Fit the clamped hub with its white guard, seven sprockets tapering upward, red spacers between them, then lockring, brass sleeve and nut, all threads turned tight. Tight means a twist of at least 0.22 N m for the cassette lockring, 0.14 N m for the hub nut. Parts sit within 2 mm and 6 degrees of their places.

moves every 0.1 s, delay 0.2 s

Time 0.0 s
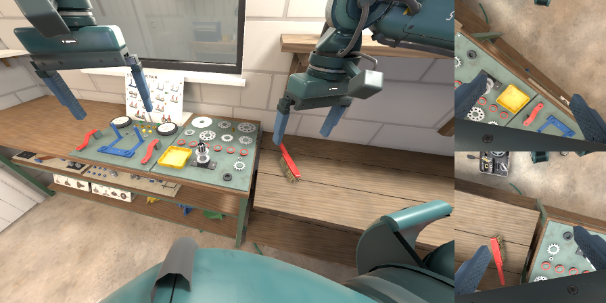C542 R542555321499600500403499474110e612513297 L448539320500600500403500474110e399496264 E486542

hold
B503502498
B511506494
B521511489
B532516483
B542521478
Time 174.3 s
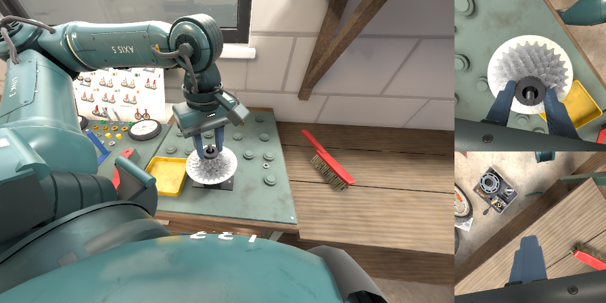C545 R603555266499600500415499553000e625515196 L491569318501600500410501456038e417521331 E533545

L499500499500527501500
L499500499500525501500
L499500499500524501500
L499500499500524501500
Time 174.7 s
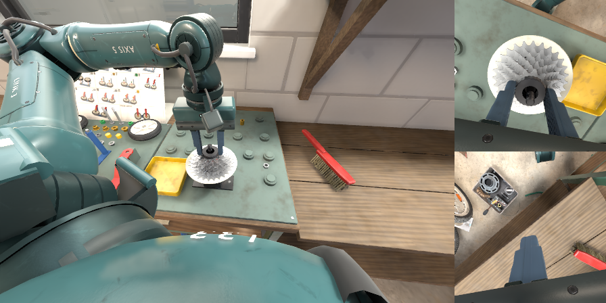C545 R603555266499600500415499553000e625515196 L491569318500600500400500501038e418521332 E533545

L499500499500524501500
L499500499499524501500e500501501
L499500499500523501500
L499500499500523501500
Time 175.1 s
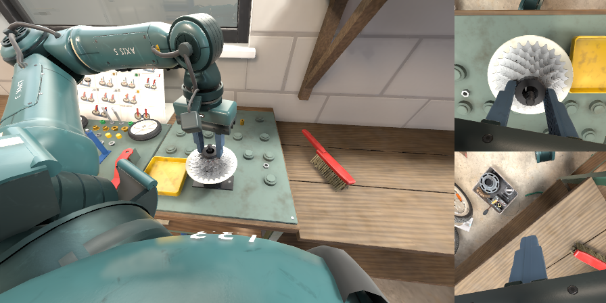C545 R603555266499600500415499553000e625515196 L492569318501600500407500536038e418523332 E533545

L499500499500524501500
L499500499500525501500
L499500499500524500500e500499499
L500500500500496500500
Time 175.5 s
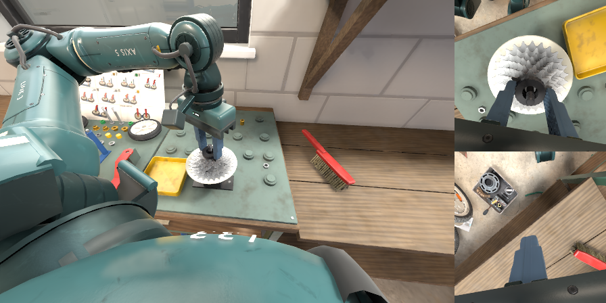C545 R603555266499600500415499553000e625515196 L492569318500600500424500565038e418524333 E533545

hold
hold
L500500500
hold
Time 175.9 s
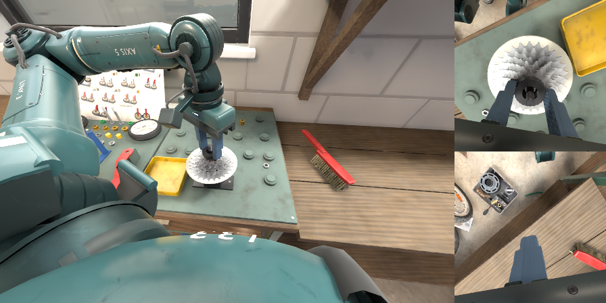C545 R603555266499600500415499553000e625515196 L492569318500600500425500566038e418523333 E533545

hold
L500500500500501500500
L500500500500503500500
L500500500500503500500
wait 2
L500500500500500500510
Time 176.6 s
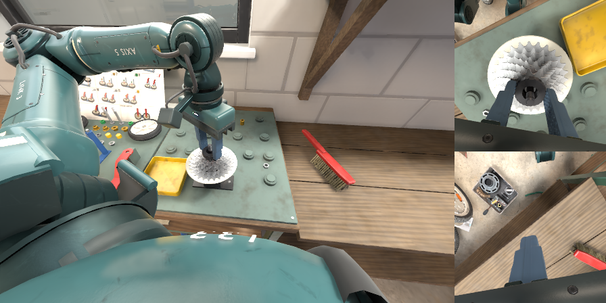C545 R603555266499600500415499553000e625515196 L492569318500600500426500567038e418523333 E533545

L500500500500499500508
L500498500
L500495500
L500487500
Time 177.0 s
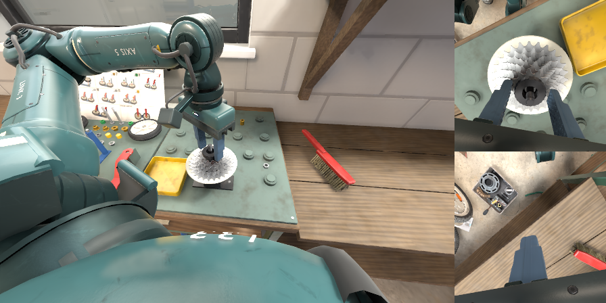C545 R603555266499600500415499553000e625515196 L492569318500600500426500567047e418523333 E533545

L501479501500500500482
L502477506500499500500
L505482514500498500500
L510492528500493500500
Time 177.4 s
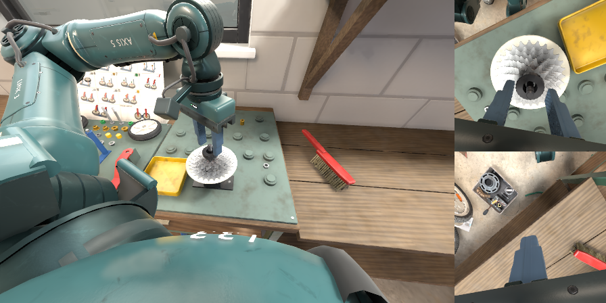C545 R603555266499600500415499553000e625515196 L492564318500600500426500567038e419522332 E533545

L514500541500487500500
L516507548500480500500
L518512551500474500500e515501508
L518516551500472500500e518500508
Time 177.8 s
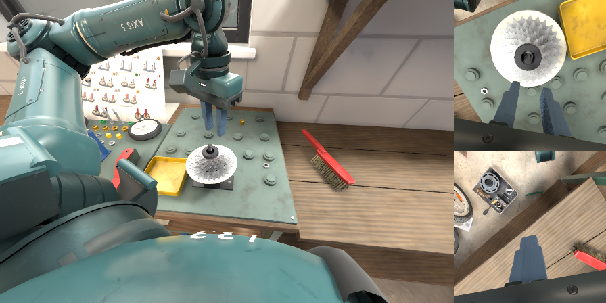C545 R603555267499600500415499553000e625515196 L495559329501600500419500559028e422521334 E533545

L518518551501471500500
L517520551501471500500
L518521550501471500500
L517523549501471500500
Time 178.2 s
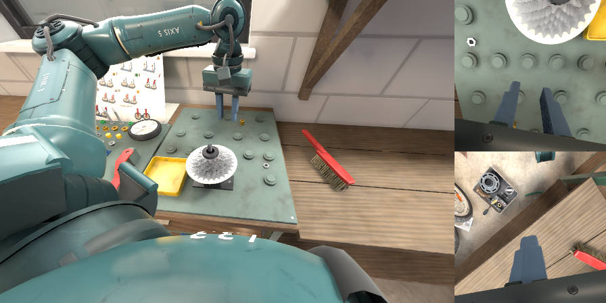C545 R603555266499600500415499553000e625515196 L503565350500600500403500524028e429522338 E533545

L517525548501471500500
L517527548501472500500e532506508
L517528547501474500500
L516527544501480500500
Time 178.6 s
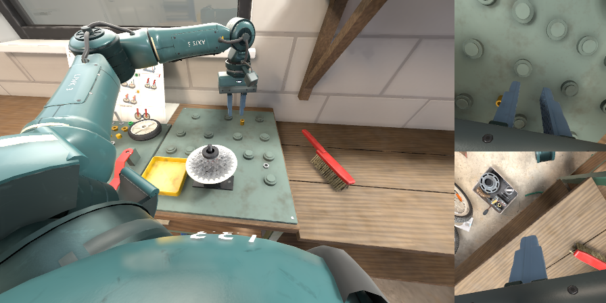C545 R603555266499600500415499553000e625515196 L510574371500600499402500482028e440525342 E533545

L514527538501487499500
L510522528501494499500
L506517517
L503509508
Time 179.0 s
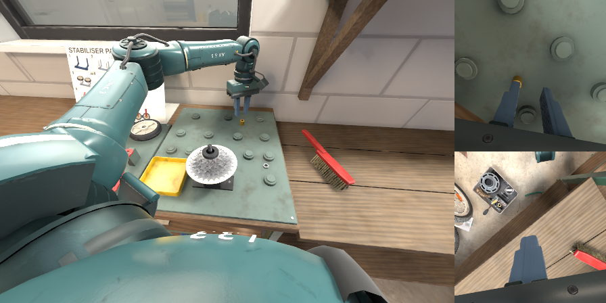C545 R603555266499600500415499553000e625515196 L516585389500600499411500455028e455529344 E533545

hold
hold
hold
L499506500
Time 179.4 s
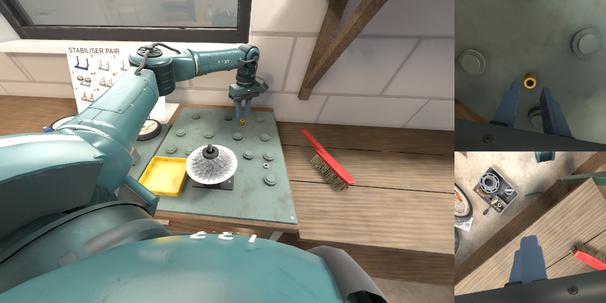C545 R603555266499600500415499553000e625515196 L518590393500600500412500453028e460532345 E533545

L499512500
L500516500
L501514500
L501510499
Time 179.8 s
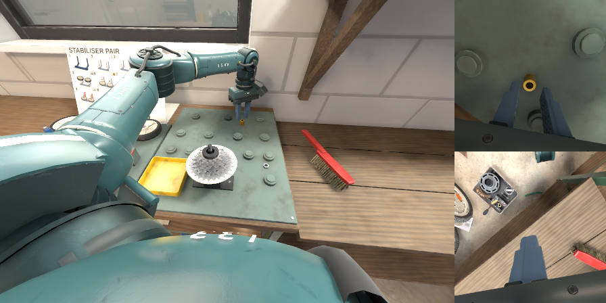C545 R603555266499600500415499553000e625515196 L517593393500600500412500453028e459533345 E533545

L500506500
hold
hold
hold
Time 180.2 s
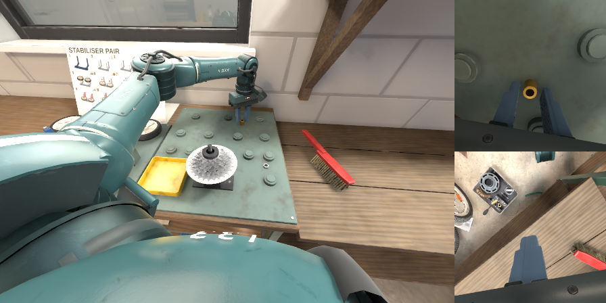C545 R603555266499600500415499553000e625515196 L517597393500600500412500453028e460535345 E533545

L500499499500500500480
hold
L500500500
hold
hold
